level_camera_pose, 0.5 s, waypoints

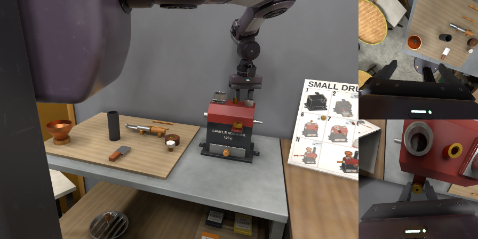R 248 290 902, 1 100 -1, -100 1 -2, 33. L -412 87 827, 0 100 0, 100 0 -6, 110. Base. Camera 439, 1 36 93, 100 -2 0
R562573476501600499400501498033 L397522457500600500600500494110 B500500500

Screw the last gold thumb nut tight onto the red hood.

R562573476501600500406501466019
